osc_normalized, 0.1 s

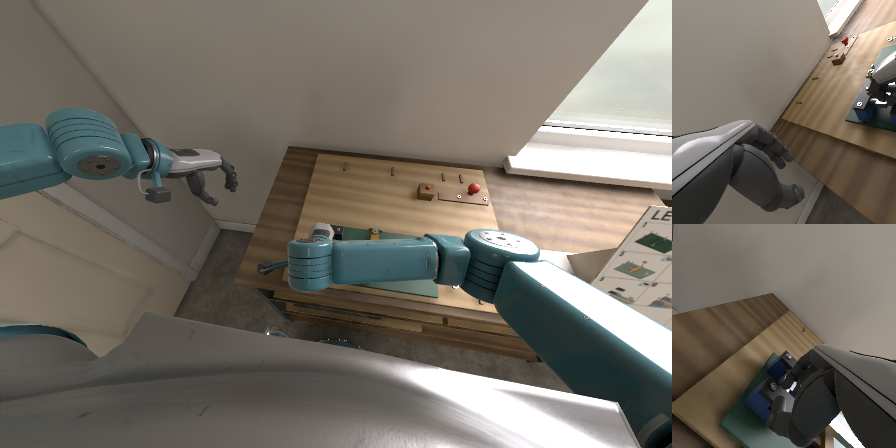R 356 87 78, 0 0 -100, 100 1 0, 5, tips 18 32 107, 18 62 108, 6 44 74. L 411 319 200, 0 0 -100, -94 34 0, 33, tips 15 -23 124, 23 -70 126, 7 -71 126. Base. Camera 130 10 588, 53 9 -84, 17 -99 0

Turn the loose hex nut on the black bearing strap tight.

[0.010, 0.066, 0.004, 0.000, 0.000, 0.000, 0.90, 0.000, 0.000, 0.000, 0.000, 0.000, 0.000, 0.000, 0.000, 0.000, 0.000, 0.000, 0.000, 0.000, 0.000, 0.000, 0.31, 0.000, 0.000, 0.000, 0.000, 0.000, 0.000, 0.000, 0.000, 0.000, 0.000, 0.000, 0.000]
